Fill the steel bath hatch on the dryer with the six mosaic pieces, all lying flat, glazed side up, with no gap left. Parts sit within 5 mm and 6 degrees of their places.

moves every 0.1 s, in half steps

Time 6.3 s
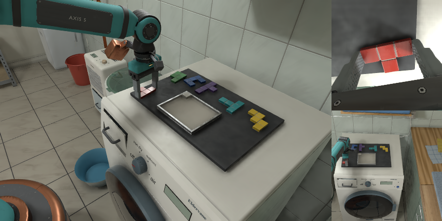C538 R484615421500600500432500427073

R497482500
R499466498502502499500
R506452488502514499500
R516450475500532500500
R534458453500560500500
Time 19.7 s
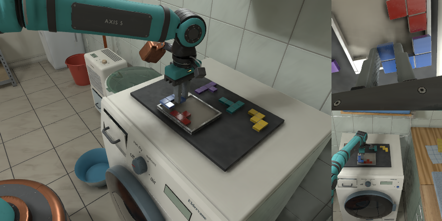C538 R514609401500600500424500435023

R499514498
R497514500
R497512500
R498508501
R498506501
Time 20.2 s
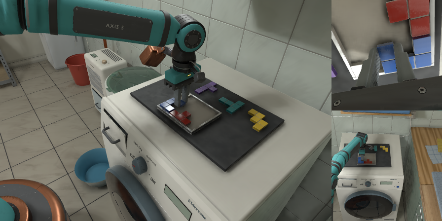C538 R514613401500600500424500435023

R498502501499500498510
R497500500499500498509
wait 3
R497496500
hold
hold
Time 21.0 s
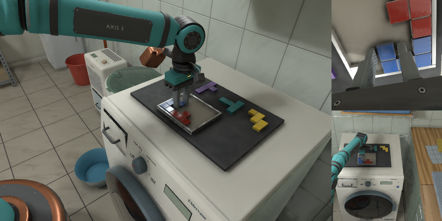C538 R514613401500600500424500435032

R497484500
R498472504500500500517
R498460520
R498458542500498500524
R497464577500494500500
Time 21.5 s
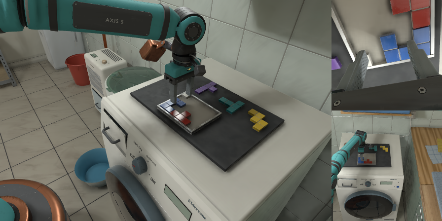C538 R514608405500600500424500435066

R499474605500492500518
R499486624500490500500
R498496629502490499500
R498504629502490499500
R497510625502490499500
